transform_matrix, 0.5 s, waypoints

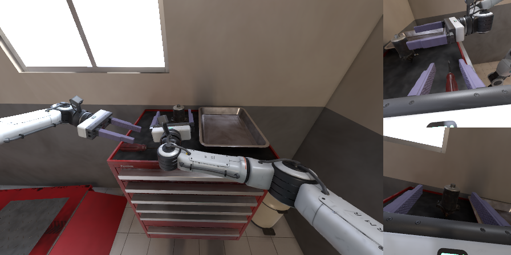R 666 93 125, 100 9 0, 9 -100 5, 128. L 563 240 85, -1 -94 -34, -100 1 0, 63. Camera 159 2 391, 83 2 -56, 2 -100 0
right matrix: -0.003 0.086 0.996 0.666 0.048 -0.995 0.086 0.093 0.999 0.048 -0.001 0.125; gripper: 0.128
left matrix: -0.004 -1.000 -0.011 0.563 -0.343 0.012 -0.939 0.240 0.939 0.000 -0.343 0.085; gripper: 0.063

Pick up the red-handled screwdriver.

right matrix: 0.047 0.007 0.999 0.659 0.005 -1.000 0.007 0.079 0.999 0.005 -0.047 0.106
left matrix: -0.004 -1.000 -0.011 0.563 -0.343 0.011 -0.939 0.240 0.939 0.000 -0.343 0.085
